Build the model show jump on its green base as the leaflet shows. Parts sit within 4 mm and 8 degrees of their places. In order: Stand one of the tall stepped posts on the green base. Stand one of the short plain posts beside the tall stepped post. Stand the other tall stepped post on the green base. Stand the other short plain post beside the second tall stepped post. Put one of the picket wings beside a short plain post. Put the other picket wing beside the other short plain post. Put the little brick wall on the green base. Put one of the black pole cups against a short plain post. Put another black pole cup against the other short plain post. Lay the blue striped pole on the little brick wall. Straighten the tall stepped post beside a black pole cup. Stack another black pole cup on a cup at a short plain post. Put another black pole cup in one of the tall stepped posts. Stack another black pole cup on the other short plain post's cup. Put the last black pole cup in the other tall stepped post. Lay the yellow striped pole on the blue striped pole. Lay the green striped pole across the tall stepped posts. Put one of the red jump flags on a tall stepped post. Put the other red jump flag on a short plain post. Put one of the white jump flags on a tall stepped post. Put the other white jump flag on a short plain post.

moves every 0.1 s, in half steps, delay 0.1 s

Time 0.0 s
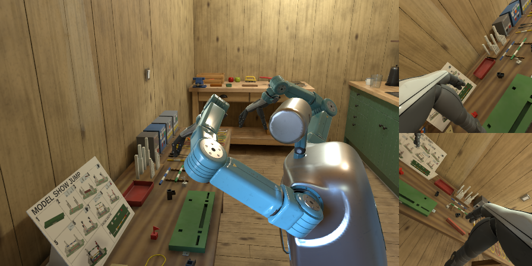C518 R563604594500600500407500536096t515488623i521606624m504606625e648588604 L493609516500600500593500464096t515512623i521394624m504394625e505582438

hold
R501494498 L501494498
R503482500e504484498 L503482500e496504509
R504468498e508466496 L506466499e495502514
R504454498500500503500e510450493 L506454499502500501500e499492514
R504446498e511440488 L501444498e505482514
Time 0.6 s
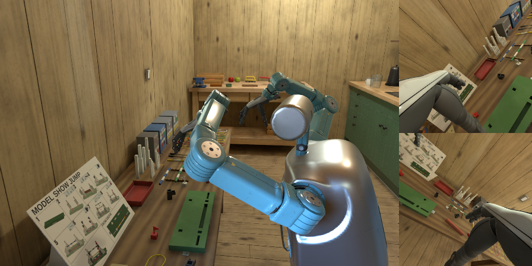C518 R564599593500600500407500536096t515488623i521606624m504606625e649585603 L493604516500600501593500464096t515512623i521394624m504394625e504582439

R502448501e508440489 L500448500e508478513
R500456500e506446492 L500456500e510476510
R499460502e506450495 L500462500e510476507
R500460500e506448495 L500462500e510474507
R500458500e506446495 L500460500e511472508
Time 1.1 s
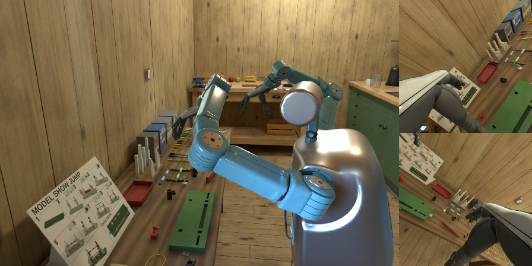C518 R564586593499600500407499536096t515488623i521606624m504606625e651570601 L493591516500600501593501464096t515512623i521394624m504394625e507576442

R497456500e505444494 L499456502e511472508
R497458500e503444492 L497458500e512474511
R497460500e502446494 L497460500e510478513
R498468503501500498500e502452497 L496468502498500499500e509484512
R496480502e500464500 L496482502e506496512
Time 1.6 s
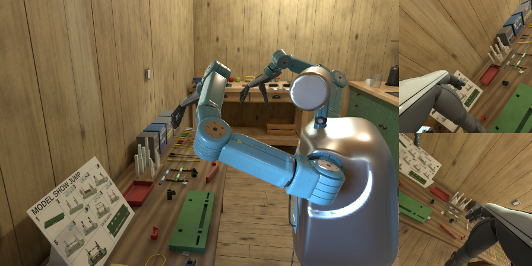C518 R564575593499600500407499536096t515488623i521606624m504606625e653555599 L493579516500600501593501464096t515512623i521394624m504394625e509570444

Le500512513
R497500500 L497502500
hold
hold
hold
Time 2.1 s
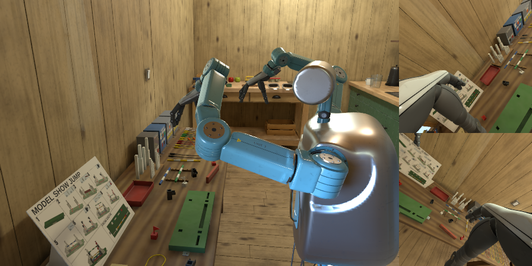C518 R563574594500600500407500536096t515488623i521606624m504606625e653550599 L492579516500600500593500464096t515512623i521394624m504394625e510570447

B501499501
B507495504
R500500500498500499500 B517489510
B528483517
B538477523
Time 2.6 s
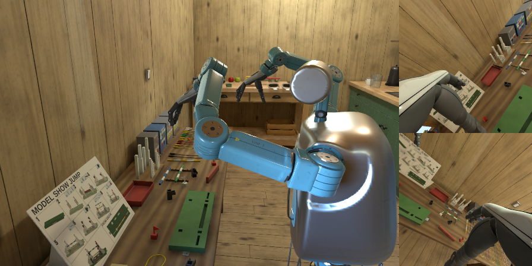C518 R558573596500600500406500534096t515488623i521606624m504606625e649550603 L489578518500600500594500466096t515512623i521394624m504394625e508570448

B546472527
B551469530
B554467532
B554467532
L500500500 B552469531
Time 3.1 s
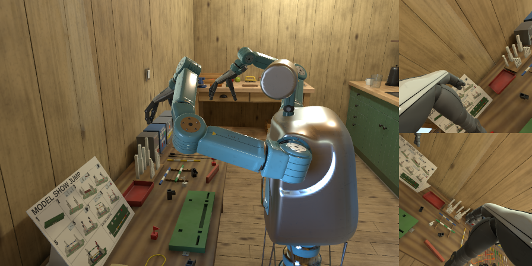C518 R525573613500600500403500524096t515488623i521606624m504606625e617550627 L465578528500600500597500476096t515512623i521394624m504394625e493570459

B547472529
R501498498 B540475525
B532480520
B523486514
B512492507
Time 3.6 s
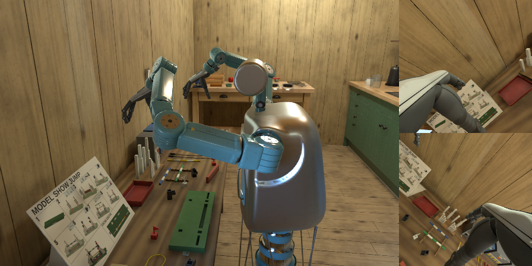C518 R496574624501600500401501514096t515488623i521606624m504606625e584550648 L444579533500600500599500486096t515512623i521394624m504394625e478570468

hold
hold
hold
hold
hold
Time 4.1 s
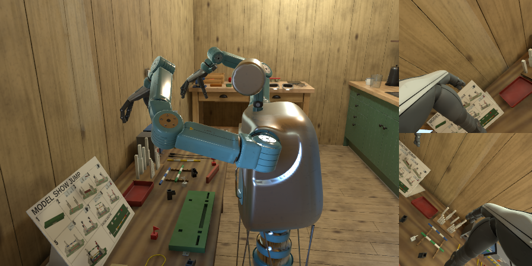C518 R494573625500600500401500513096t515488623i521606624m504606625e580550651 L443578533500600500599500486096t515512623i521394624m504394625e476570470

hold
hold
hold
R501502506500502500500
R501504516497504500500
R504508525495506504500e511520508
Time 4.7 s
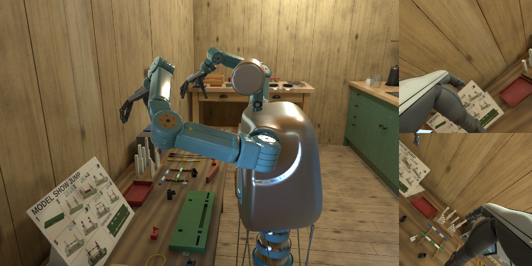C518 R494573625500600500401500514096t515488623i521606624m504606625e580551651 L443578533500600500599500486096t515512623i521394624m504394625e476570470

R504512535494508505500e517526510
R505516541492512504500e515532514
R505520546490512503500e512540517
R503528550490512503500e511548518
R499536549489512504500e507554520
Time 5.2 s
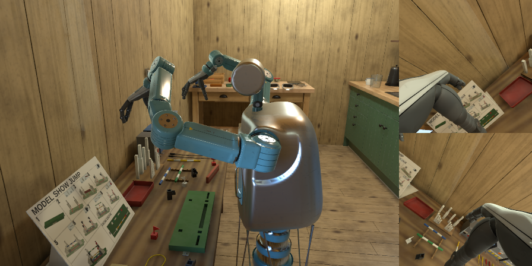C518 R495577634497600493402498522096t515488623i521606624m504606625e583558654 L443578533500600500599500486096t515512623i521394624m504394625e476570470

R493542542488510503500e502558521
R488548536489508502500e493558520
R483552527489506502500e484558518
R474554515490502500500e476562519
R466554505493498500500e460556517
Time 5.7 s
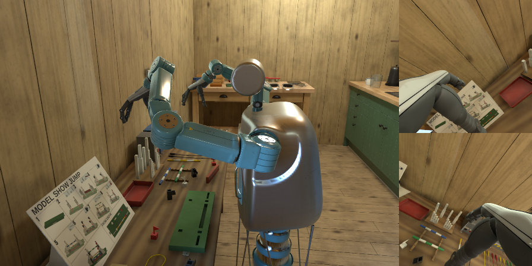C518 R492588644493598482405499530096t515488623i521606624m504606625e583574660 L443578533500600500599500486096t515512623i521394624m504394625e476570470

R459552495497496498500e454548515
R455548484500494497500e448536513
R453542475502492497500
R454534471507490498500
R454528468510490497500e443512503 Le498500499
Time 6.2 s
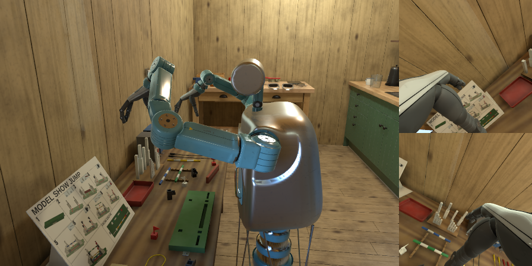C518 R482601642496598479403501526096t515488623i521606624m504606625e571586663 L443578533500600500599500486096t515512623i521394624m504394625e476570470

R457520468512490497500e446500499 Le498500499
R460512470514490498500e450492497 Le498500499
R465510474514492498500e452490497
R469506477513492500500e461486496
R476502482514494501500e471486496
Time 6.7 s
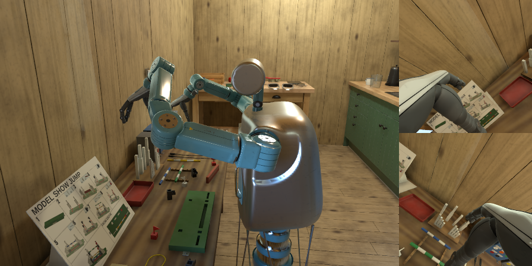C518 R471606634500599490402502518096t515488623i521606624m504606625e556586663 L443579533500600500599500486096t515512623i521394624m504394625e476570470

R482502487513496500500e474486495
R487502490510496500500e482488497
R490500493
hold
R498498499502500501500
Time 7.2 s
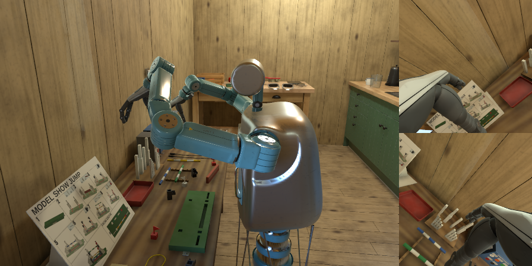C518 R466607631500600499401500513096t515488623i521606624m504606625e551583662 L443579533500600500599500486096t515512623i521394624m504394625e476570470

R500500500
hold
hold
Rm500499500
Ri498500500m500488501
Ri496500500m500457488
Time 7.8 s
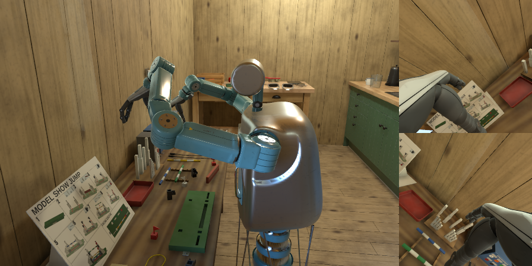C518 R466607631500600500401500513096t515488623i521606624m504606625e550583662 L443578533500600500599500486096t515512623i521394624m504394625e476570470

Ri495500500m501442464
Rm502456454
Ri498500500m502479465
Rm501495485
Rm500498493
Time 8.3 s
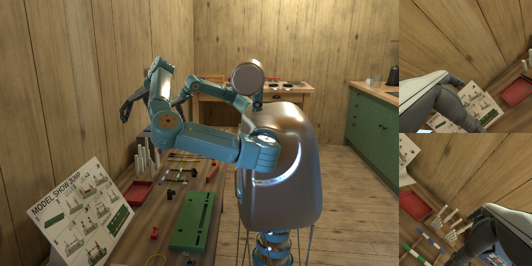C518 R466607631500600500401500513072t515488623i516604624m506546582e550583662 L443578533500600500599500486096t515512623i521394624m504394625e476570470

Rm500500495
R495502504t500505501i499495501m500500496
R484508511t500510501i499489501
R467516521t500512501i500488501
R449526535t500513500i500487500
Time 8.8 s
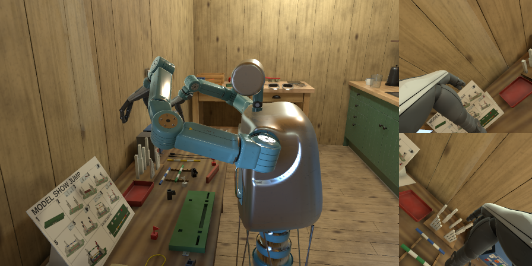C518 R464607632500600500401500514064t515493624i515600625m506544574e550583662 L443578533500600500599500486096t515512623i521394624m504394625e476570470

R435534544t500512500i500487500
R429538549500500500500t500513500i500487500
R425538551t500514500i500487500
R422538552t500512500i500488500e447502481
R422538552t500510500i500489500
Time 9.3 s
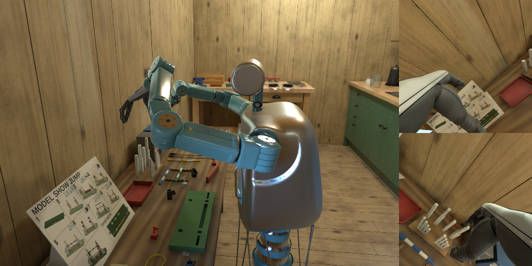C518 R448616644501600500401501513034t515512624i515579625m506544574e540585659 L443578533500600500599500486096t515512623i521394624m504394625e476570470

R423540553t500509500i500495500
R427544551t500499500i500499500
R432542544t501507499i501490498m500500499
R447538535t500501500i500498500m500500501
R465532524t500505499i500496499m500500501
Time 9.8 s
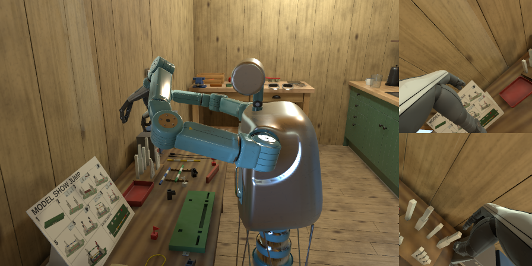C518 R428627657501600499401501513020t515522624i515569625m506544574e524588651 L443578533500600500599500486096t515512623i521394624m504394625e476570470

R480524513t501516496i502487496m500500498
Rt500502500i500499500m500500499
R499502502t500507499i500494499m500500498
Rt499492502i498510503m500500501
hold
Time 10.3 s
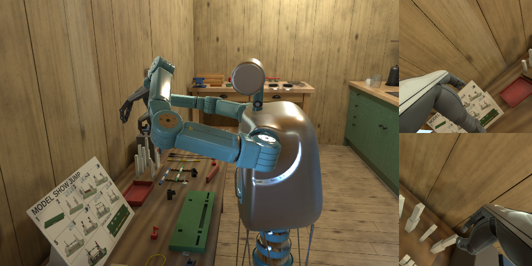C518 R423632660500600500401500513006t516531623i516561624m506544573e518590647 L443578533500600500599500486096t515512623i521394624m504394625e476570470

R500506500t499496501i499505501
R500516500500498500500m500500501
R500528500500496500500
R500540500
R500544500500498500500
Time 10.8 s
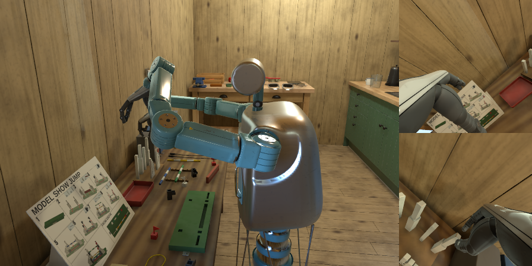C518 R423635660500600500401500512012t515527624i515566625m506544574e518591647 L443578533500600500599500486096t515512623i521394624m504394625e476570470

R500538500
R500524500
hold
R500502500
hold
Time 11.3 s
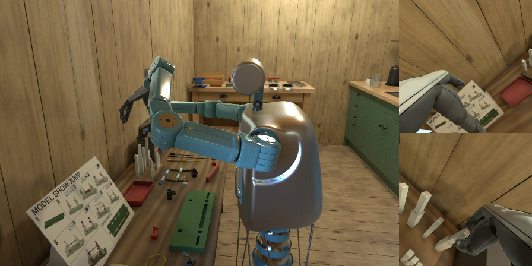C518 R423643660500600500401500511012t515527624i515566625m506544574e518595647 L443578533500600500599500486096t515512623i521394624m504394625e476570470

hold
Rt500504500i500496500
hold
Rt500504500
Rt500504500i500496500
Ri500496500
Rt500503500i500496500
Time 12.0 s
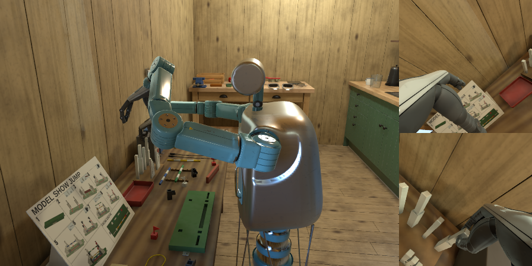C518 R423643660500600500401500511006t515532624i515562625m506544574e518595647 L443578533500600500599500486096t515512623i521394624m504394625e476570470

Rt500499500i500499500
Rt501505498i501495498m500500499
Rt501512496i502489496m500500497
Rt502517494i503485494
R500492500m500500497
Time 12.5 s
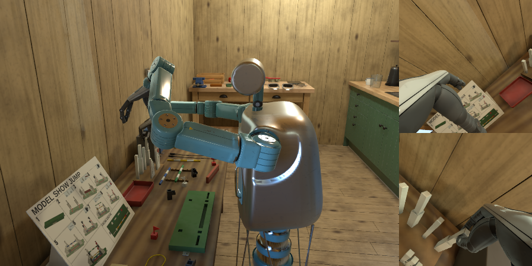C518 R423643660500600500401500511002t515534624i516559625m506544573e518595647 L443578533500600500599500486096t515512623i521394624m504394625e476570470

R500478500m500500497
R500460500m500500497
R500448500m500500497e497470500
R500430500m500500497
R502408501
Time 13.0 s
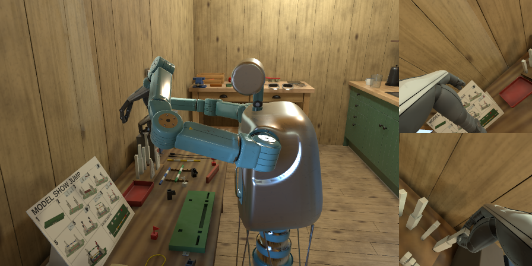C518 R423636660500600500401500511001t515535623i517558625m506544569e518591647 L443578533500600500599500486096t515512623i521394624m504394625e476570470

R501392498m500500497
R502386497
R510392487m500500497
R527402470
R544428451e540470527
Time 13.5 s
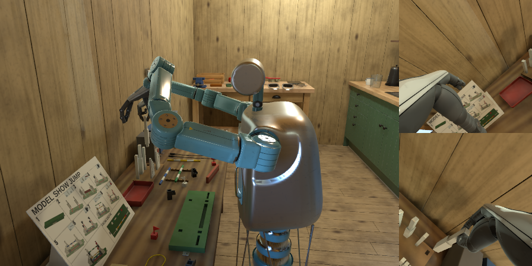C518 R424609659500600500401500511001t515535623i517558625m506544565e516579645 L443578533500600500599500486096t515512623i521394624m504394625e476570470

R562468434m500501499
R568506418
R564524408
R551532401
R536534395
